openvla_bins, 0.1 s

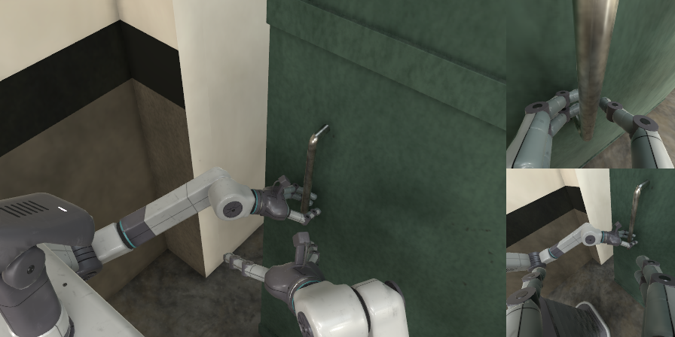R 33 152 887, -29 -20 94, 96 -2 29, 126, tips 0 -75 146, 12 74 147, -12 74 147. L 147 93 1274, 87 9 48, 29 70 -65, 22, tips 0 20 145, 12 -19 147, -12 -19 147. Camera 2014, 0 -68 -73

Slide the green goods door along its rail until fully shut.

128 128 128 128 128 128 255 128 128 128 128 128 128 128 128 128 128 128 128 128 128 128 27 128 127 128 128 129 128 128 129 128
